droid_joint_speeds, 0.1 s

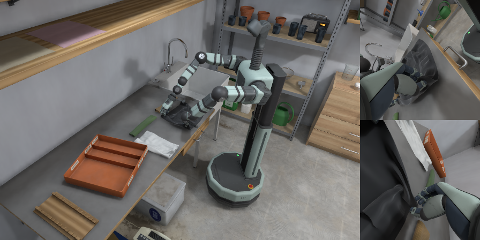R joints 101 12 39 73 13 3 -68, 641 -71 889, 18 -12 -98, 70 71 4, 18, tips 12 24 104, 18 54 105, 3 55 105, -11 55 102. L joints 108 14 15 81 -28 -37 -108, 508 88 889, 15 -14 -98, 38 92 -7, 0, tips 15 -40 101, 18 -50 106, 4 -46 104, -10 -42 102. Torso joints 782. Base. Camera 740 1450 2039, -11 -78 -62, -99 11 3

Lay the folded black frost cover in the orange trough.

[0.00, -0.13, 0.04, -0.18, 0.07, -0.12, 0.06, 0.60, 0.000, -0.033, 0.000, 0.000, 0.037, 0.000, 0.000, 0.038, 0.000, 0.000, 0.038, 0.000, 0.00, 0.00, 0.00, 0.00, 0.00, 0.00, 0.00, 1.00, 0.000, 0.000, 0.000, 0.000, 0.000, 0.000, 0.000, 0.000, 0.000, 0.000, 0.000, 0.000, 0.000, 0.000, 0.000, 0.00]
